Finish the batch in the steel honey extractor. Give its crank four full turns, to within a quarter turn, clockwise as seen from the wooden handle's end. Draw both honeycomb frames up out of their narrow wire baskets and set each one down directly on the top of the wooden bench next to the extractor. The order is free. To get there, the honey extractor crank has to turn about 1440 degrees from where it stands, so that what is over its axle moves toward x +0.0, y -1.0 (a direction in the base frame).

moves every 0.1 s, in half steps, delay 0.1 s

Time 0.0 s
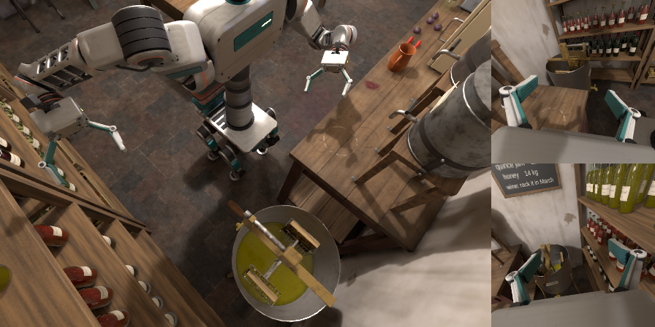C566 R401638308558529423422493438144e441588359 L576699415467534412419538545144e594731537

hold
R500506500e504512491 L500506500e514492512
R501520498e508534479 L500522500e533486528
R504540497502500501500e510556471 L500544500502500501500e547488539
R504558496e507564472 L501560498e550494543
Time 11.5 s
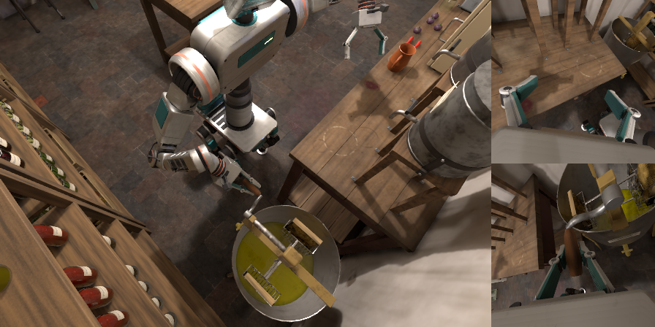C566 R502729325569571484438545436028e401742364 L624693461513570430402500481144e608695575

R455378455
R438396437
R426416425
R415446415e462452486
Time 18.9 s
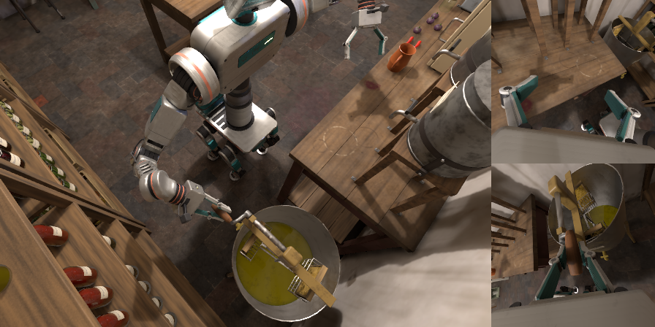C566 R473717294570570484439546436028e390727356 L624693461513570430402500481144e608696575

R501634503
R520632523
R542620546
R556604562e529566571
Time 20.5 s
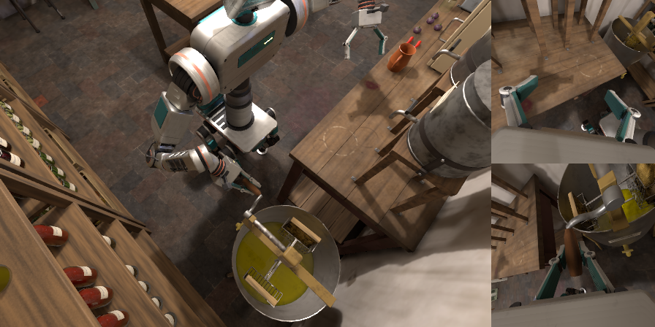C566 R502729325569570484438546436028e400739361 L624693461513570430402500481144e608696575

R445390445
R430408431
R418436418e468452484
R410462408e466468501
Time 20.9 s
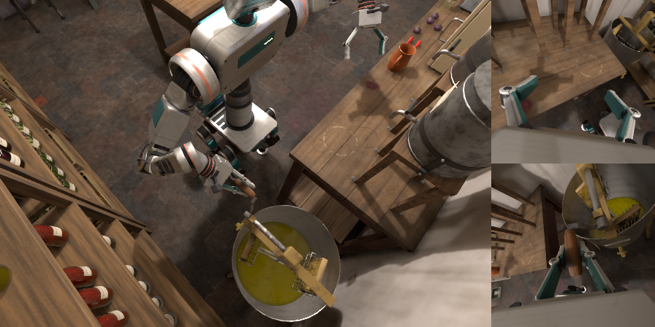C566 R494712317569571485439546436028e397727351 L624693461513570430402500481144e608696575

R405498403e468484515
R405532403e469500527
R414572412
R426600425
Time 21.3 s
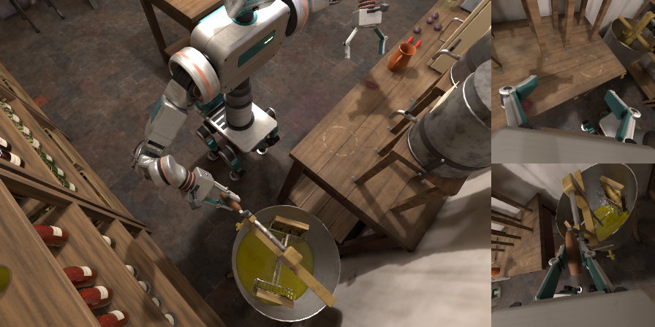C566 R480708302570570485439546435028e392724352 L624693461513570430402500481144e608696575

R446622446
R465632467e500558558
R490636493e511566564
R511634514e518570567
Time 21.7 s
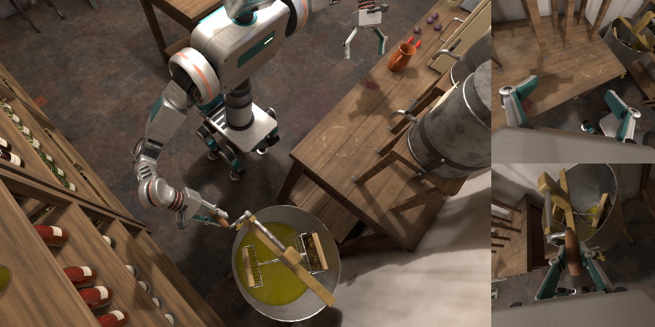C566 R470726292570570484439546436028e390731360 L624693461513570430402500481144e608696575

R533624537
R551608555
R562582567
R567556572e527546554
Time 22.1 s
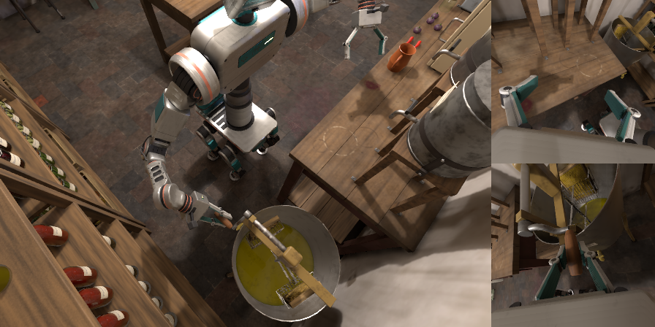C566 R475746296569570484438546436028e393742371 L624693461513570430402500481144e608696575

R560530564e524534537
R546510550
R529500532
hold
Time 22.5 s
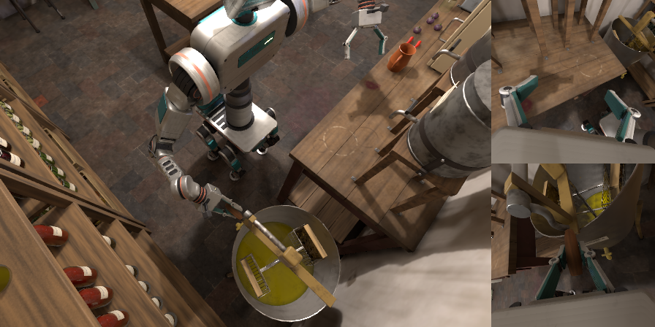C566 R485753307569570483438545436028e397748378 L624693461513570430402500481144e608695575

hold
hold
hold
hold
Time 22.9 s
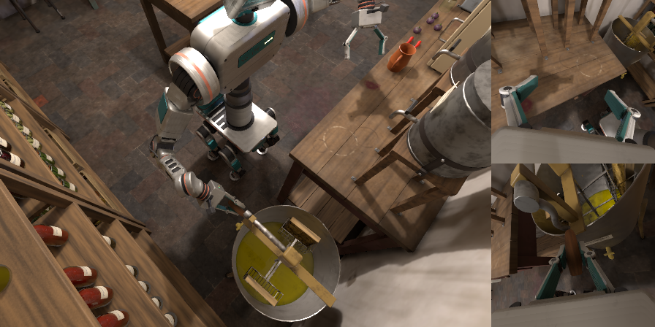C566 R486753309569571483438544435028e398749378 L624693461513570430402500481144e608696575

hold
hold
R499500502501500498530
hold
hold
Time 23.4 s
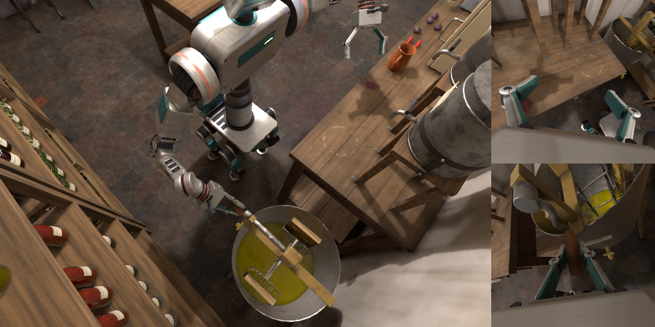C566 R486753308569571483438545435028e398749378 L624693461513570430402500481144e608696575

hold
hold
hold
R493492501
R482480504
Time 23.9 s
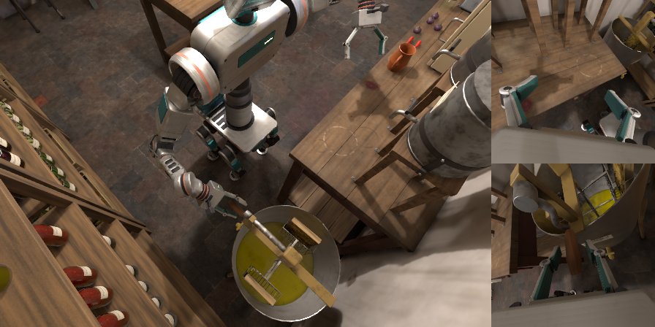C566 R486753309569570483438545435058e398749379 L624693461513570430402500481144e608696575

R461460507
R439438510499500502500
R428422493496500504489
R429422458492500512500e458442450
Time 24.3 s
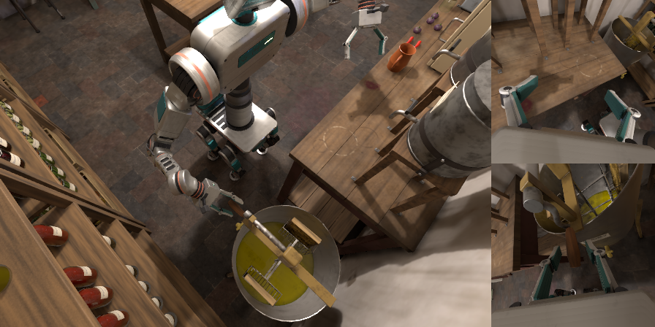C566 R481748310569570483438545436058e394746379 L624693461513570430402500481144e608696575

R447434418487498516500
R471454385483498521500
R491474366482498522500
R507490360479498523500
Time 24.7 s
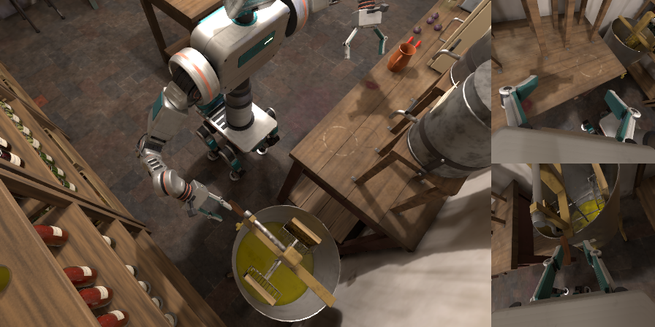C566 R471736299564574479436536433047e388736368 L624693461513570430402500481144e608696575

R522504359480498521500e531436408
R534516361480500521500e545448415
R547530367482500518500e557460421
R558540375483500516500e570472428
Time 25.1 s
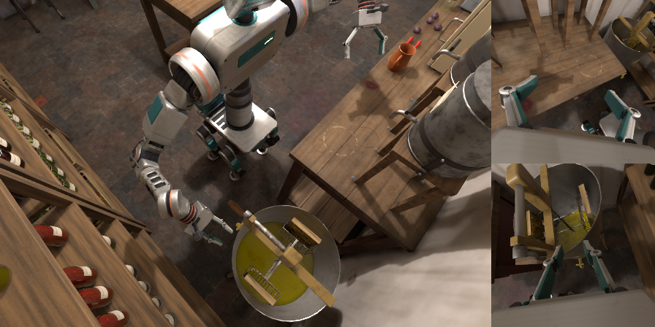C566 R474736276554579473433521429047e392724352 L624693461513570430402500481144e608696575

R570550383484500514500e577478436
R579558392485500512500e585484442
R583564403486500511500e589488448
R585566411488500510500e592490455
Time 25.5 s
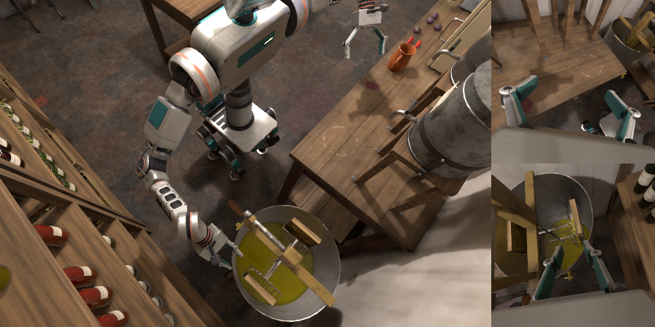C566 R484743256547582467432509427047e404719340 L624693461514570430402500481144e608696575

R576558424489500508500e582488461
R561544441490500506500e569490470
R541528463
R523516480
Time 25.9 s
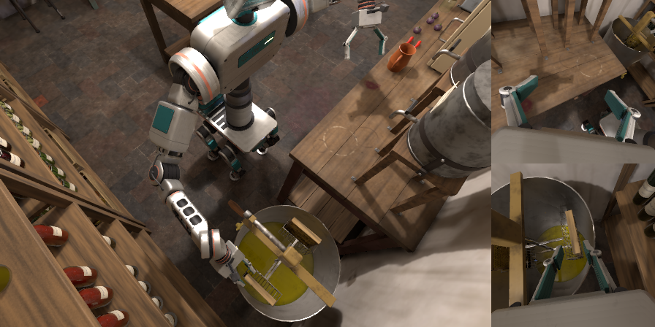C566 R496753243543582463432502427047e418716333 L624693461513570430402500481144e608696575

R513508493
hold
hold
hold
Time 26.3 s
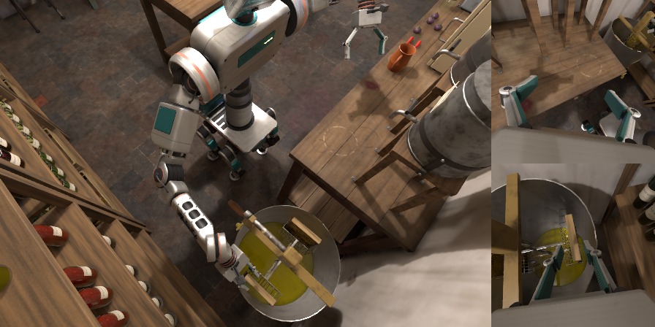C566 R499755240542582461432500427047e421716332 L624693461513570430402500481144e608696575

R510516494
R516532486
R530554477500498500500
R539570468
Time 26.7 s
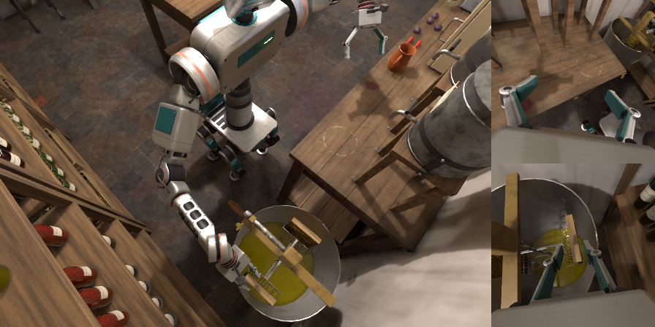C566 R500757240543582461432500427047e423717332 L624693461513570430402500481144e608696575

R541576467e568504489
R539572468499498502500e568500489
R530558472
R524546479
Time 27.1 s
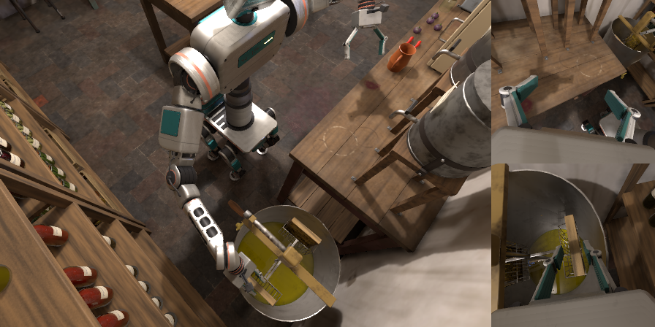C566 R506768234543582462433501426047e433718331 L624693461513570430402500481144e608696575

R514528485
R508514493
hold
R500502500500502500460
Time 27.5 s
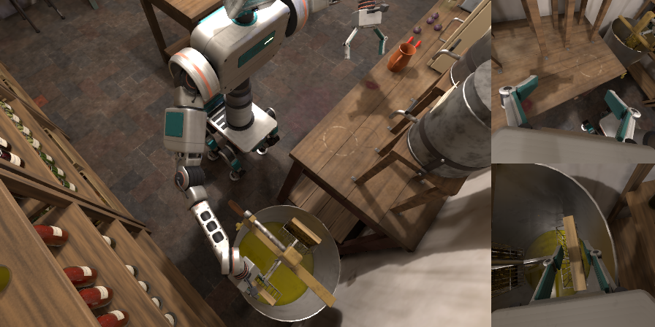C566 R509774231543582462433500425047e440718330 L624693461513570430402500481144e608696575

R500502500500502500460
R500500500500500500460
R500500500500500500471
hold
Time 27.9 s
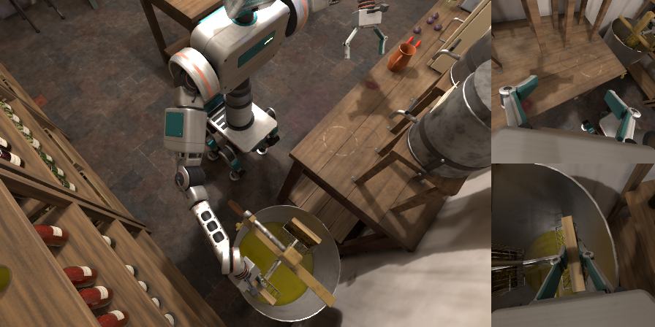C566 R509774231542582462433500426023e440718330 L624693461513570430402500481144e608696575

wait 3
R500482500
R500460500
R501422498
R500388500
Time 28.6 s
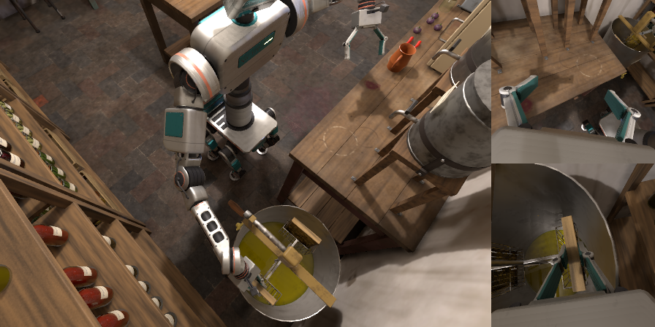C566 R509773231542582462433500426023e440718330 L624693461513571430402500481144e608696575

R500364500
R499358502
R500354500
R500352500
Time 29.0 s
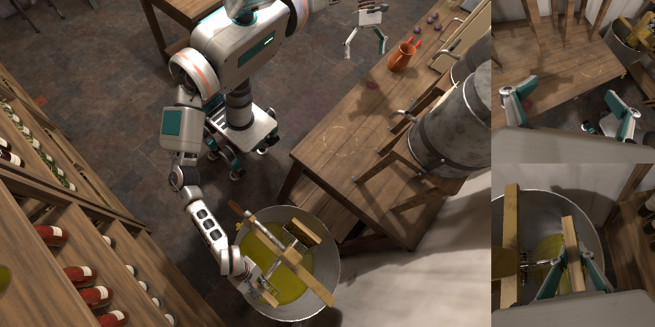C566 R509754231542582462433500426023e436710327 L624693461513570430402500481144e608696575

R500352500
R497354501
R495354506
R493356514498498499500e489426486
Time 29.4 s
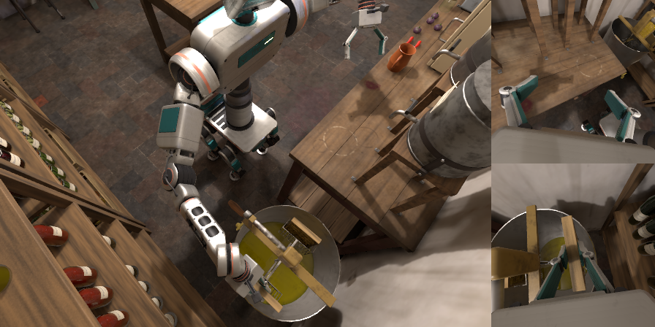C566 R509730231542582462433500426023e435699323 L624693461513570430402500481144e608696575

R487356525498496499500e476424490
R482360536499494497500
R477366546499494497500
R477370555501492498500
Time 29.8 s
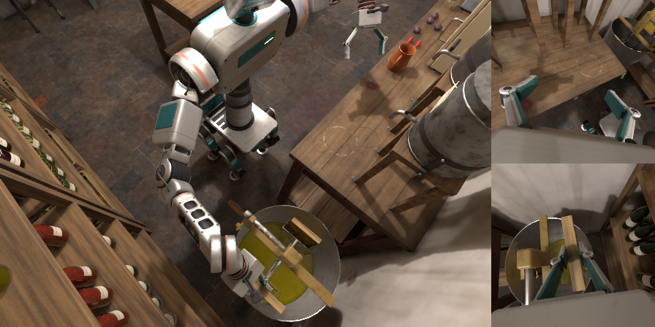C566 R507707235543582462434500425023e433687321 L624693461513570430402500481144e608696575

R478374565500492500500
R481376573500490500500
R484382581498490499500
R489386589499488497500
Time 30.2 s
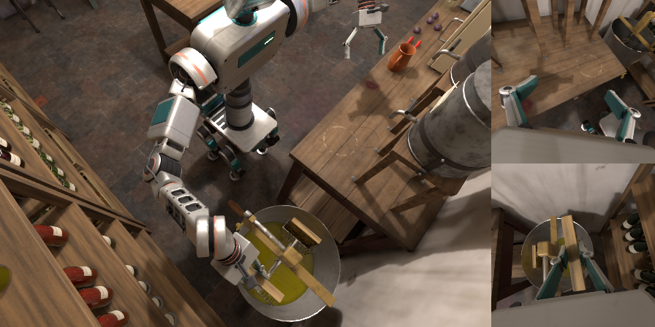C566 R504686244544582464437500422023e428677321 L624693461513570430402500481144e608696575

R500396598501488498500
R512406609501486498500
R530424618500486500500
R542440622500486500500
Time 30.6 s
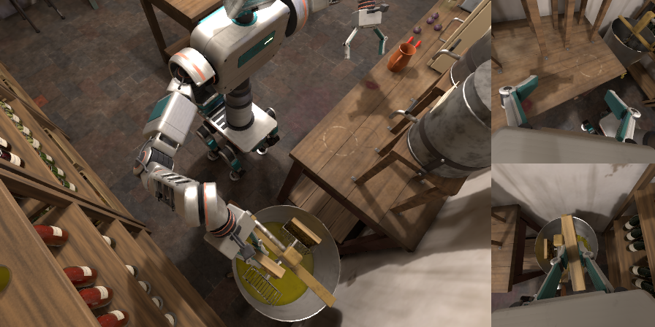C566 R503669260547582467443500418023e424670322 L624693461513570430402500481144e608696575

R556460624500488500500e517494497
R567476625501488498500
R577490624501488498500
R580498621501488498500
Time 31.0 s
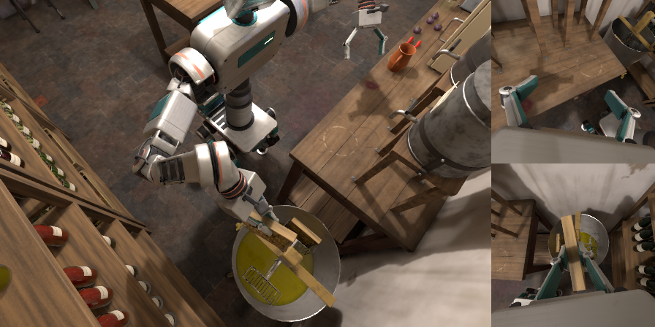C566 R511661280549582470448500414023e425668322 L624693461513571430402500481144e608696575

R580502621500488500500e538498495
R580502621500488500500e545492496
R581502619500488500500
R581504619500488500500
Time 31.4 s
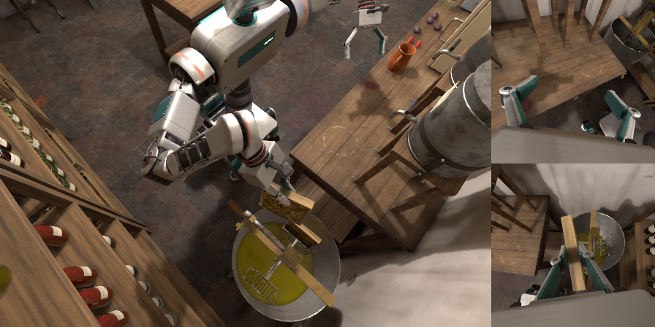C566 R524661300551582473454500411023e432667321 L624693461513571430402500481144e608695575

R579504618500488500500
R579504618501488498500
R578502620501488498500e574482504
R579504618500488500500e577478507
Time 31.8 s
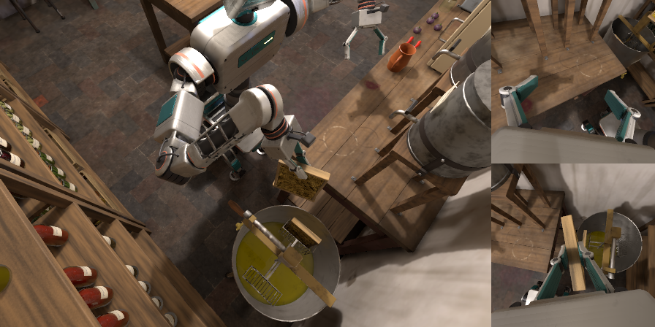C566 R538662319552582477460500408023e443666320 L624693461513571430402500481144e608695575

R580506616500488500500e584480511
R582510617500488500500e591488515
R583516616501488498500e591488519
R584522614500488500500e589486523
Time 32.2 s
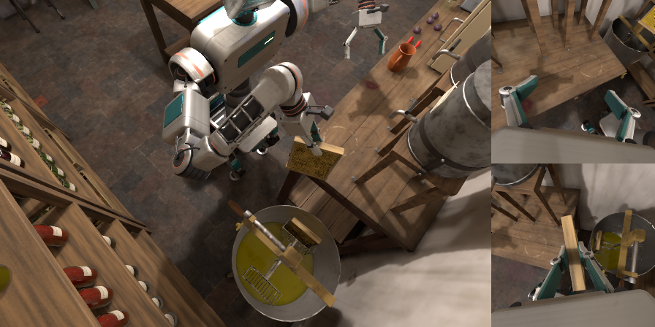C566 R551664338554582481466500406023e457663322 L624693461513571430402500481144e608696575

R586526610498490499500
R586530608498490499500
R588536605500490500500
R588540600501490498500e587504537
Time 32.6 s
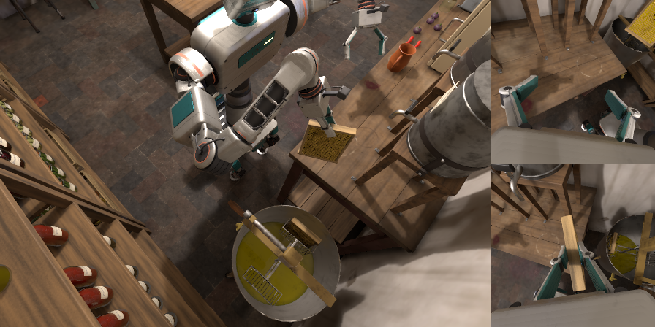C566 R566669357555582483471500404023e473661326 L624693461513571430402500481144e609696575

R589548599501490498500e588504544
R588550596501492498500e580502545
R589556594500492500500e580500549
R591560591500492500500
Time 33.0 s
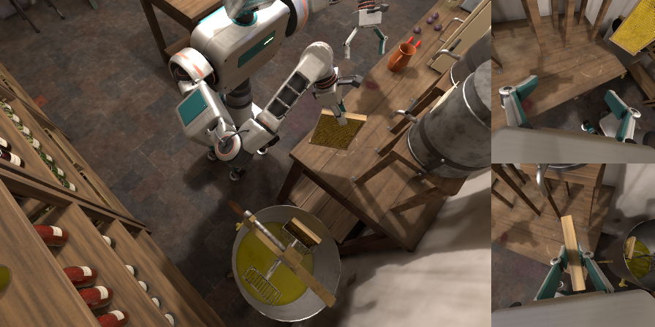C566 R581676373555582487476500403023e488662333 L624693461513571430402500481144e608695575

R590562588498492499500e576510554
R587564584499492497500e572510557
R575570574499494497500
R561576557501494498500e545530536
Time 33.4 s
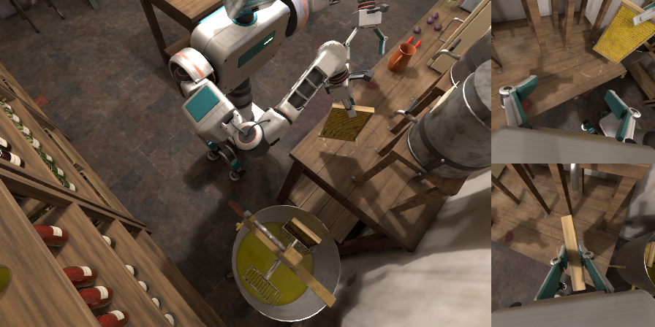C566 R596687388556582489481500402023e501663342 L624693461513571430402500481144e608695575

R540574536e526524520
R522560518e512518508
R508536506
hold
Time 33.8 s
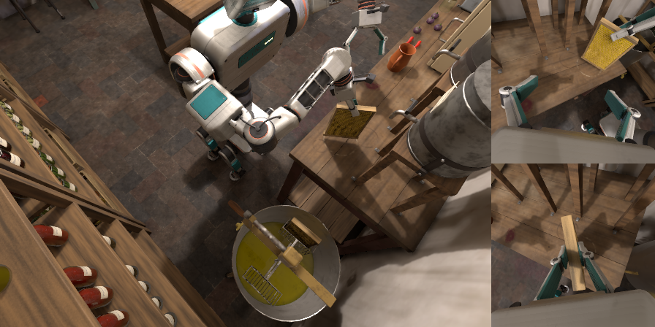C566 R604699396557582491483500401023e507667347 L624693461513571430402500481144e608696575

hold
hold
hold
hold
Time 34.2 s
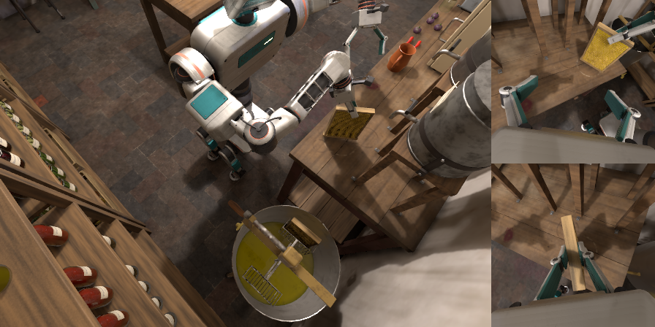C566 R604701396556582491483500401023e507668347 L624693461513570430402500481144e608696575

hold
R498504499501500503500
R498512499501500507500
R497522501502500510500
R499524502500500509500
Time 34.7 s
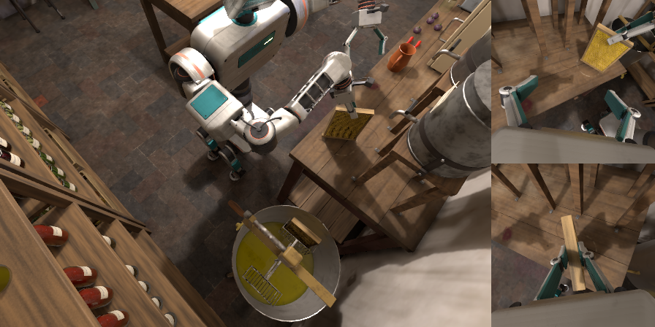C566 R604703396554584491483500401023e507668347 L624693461513570430402500481144e608696575

R499522502
R500518500
hold
hold
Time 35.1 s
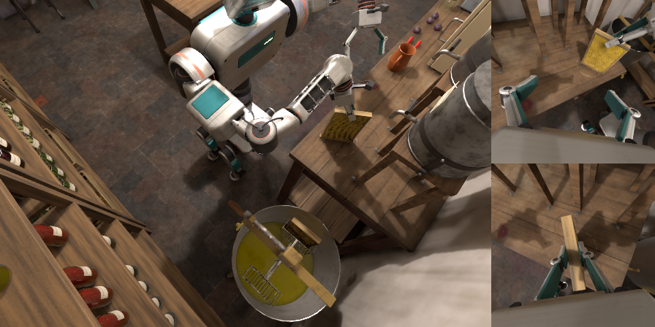C566 R604707396552585491483500401023e508669348 L624693461513570430402500481144e608696575

R497502501
hold
hold
R497506501501500503535
hold
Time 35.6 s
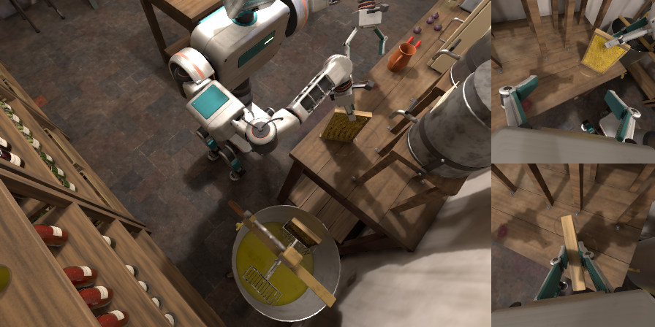C566 R604707396552585491483500401023e508669348 L624693461513570430402500481144e608696575

hold
R497504501500500500500
R500500500
hold
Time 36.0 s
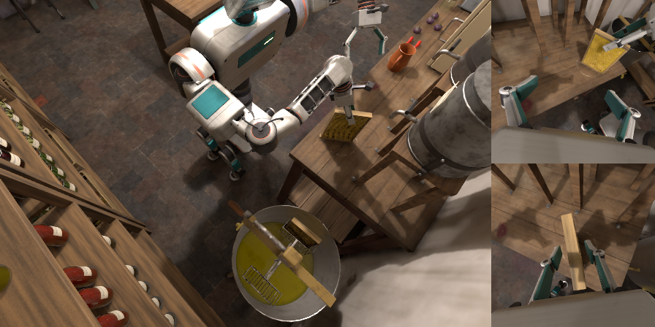C566 R604707396551585491483500401058e508669348 L624693461513570430402500481144e608696575

R496490500
R486476502
R470450503
R451424504
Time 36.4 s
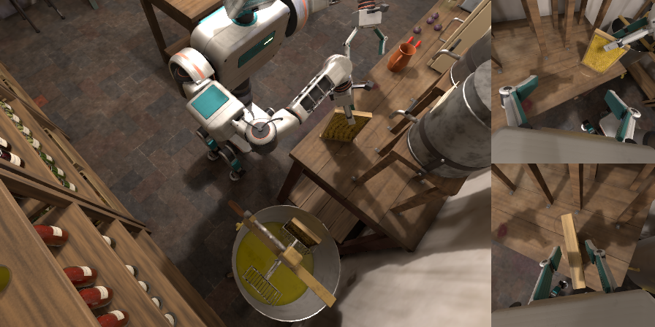C566 R603706396551585491483500401058e508669348 L624693461513570430402500481144e608696575

R433414491500502500489
R415422464500508500500
R405450434500512500500
R403478409500516500500
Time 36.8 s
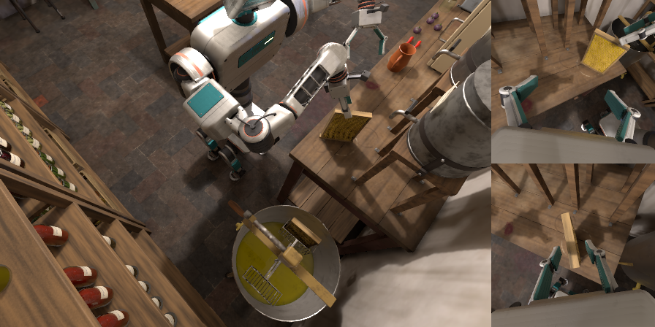C566 R594694395552585491482500402055e502660344 L624693461513570430402500481144e608696575

R405498394500520500500
R406510388498520499500e395518434
R407514386498520499500
R407516386498520499500
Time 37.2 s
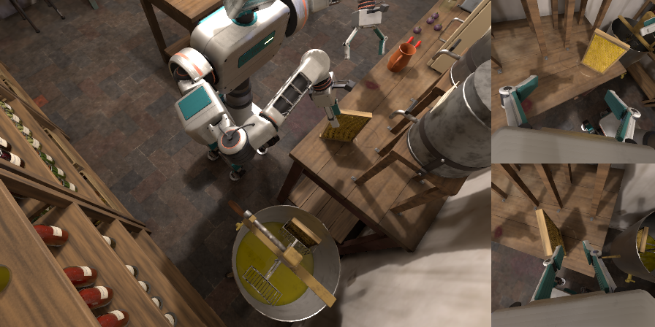C566 R578691379552584485472500404047e486660332 L624693461513570430402500481144e608696575

R407514386500522500500
R409516387500522500500
R412522386498522499500
R417530384497520501500
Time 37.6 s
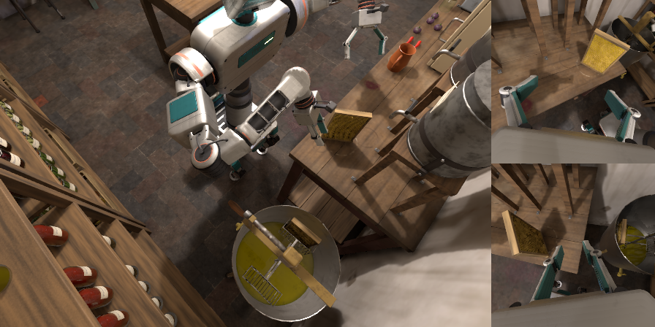C566 R563694360551584479461500408047e466664324 L624693461513570430402500481144e608696575

R424542384497520501500
R434554382498520499500
R444568384498520499500
R456580386498518499500
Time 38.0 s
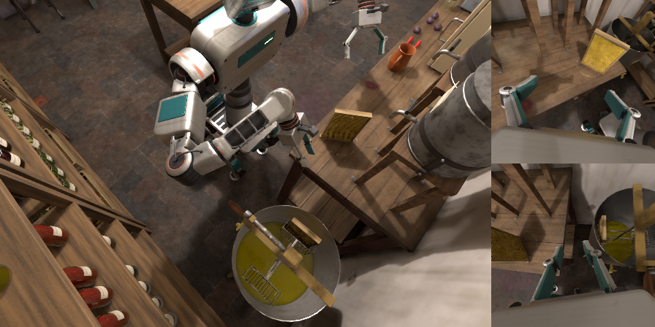C566 R550700341549583473451500413047e447669320 L624693461513570430402500481144e608696575

R471592393498518499500
R483602400498516499500
R497610409498514499500
R507616414498512499500
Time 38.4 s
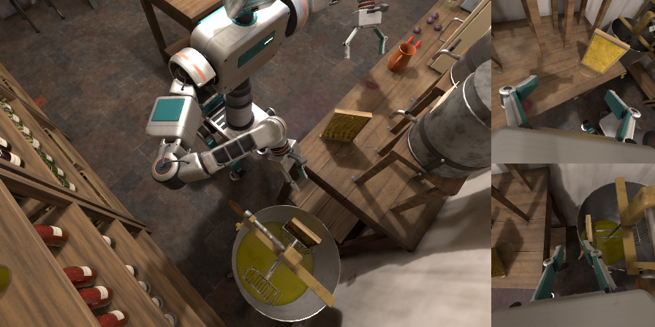C566 R544714323546583468442500418047e435678320 L624693461513570430402500481144e608696575

R519620422498510499500
R525624428498510499500
R530622432499510497500
R530618437499510497500
